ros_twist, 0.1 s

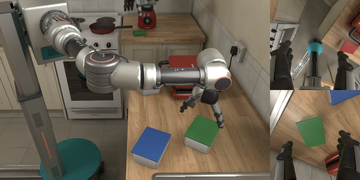R 443 -722 144, 10 7 -99, -33 94 3, 126, tips 0 -75 145, 23 74 147, 0 74 147, -23 74 147. L 557 37 320, 0 0 -100, 0 -100 0, 126, tips 0 76 145, 23 -74 147, 0 -74 147, -23 -74 147. Base. Camera -82 -1187 719, 38 73 -57, 88 -47 -1

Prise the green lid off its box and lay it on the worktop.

right_twist: {linear: {x: 0.071, y: -0.038, z: -0.024}, angular: {x: -0.11, y: 0.21, z: 0.39}}
right_gripper: {position: 0.126}
right_thumb: {thumb_x: 0.000, thumb_y: 0.000, thumb_z: 0.000}
right_index: {index_x: 0.000, index_y: 0.000, index_z: 0.000}
right_middle: {middle_x: 0.000, middle_y: 0.000, middle_z: 0.000}
right_ring: {ring_x: 0.000, ring_y: 0.000, ring_z: 0.000}
left_twist: {linear: {x: 0.000, y: 0.000, z: 0.000}, angular: {x: 0.00, y: 0.00, z: 0.00}}
left_gripper: {position: 0.126}
left_thumb: {thumb_x: 0.000, thumb_y: 0.000, thumb_z: 0.000}
left_index: {index_x: 0.000, index_y: 0.000, index_z: 0.000}
left_middle: {middle_x: 0.000, middle_y: 0.000, middle_z: 0.000}
left_ring: {ring_x: 0.000, ring_y: 0.000, ring_z: 0.000}
cmd_vel: {linear: {x: 0.000, y: 0.000}, angular: {z: 0.00}}
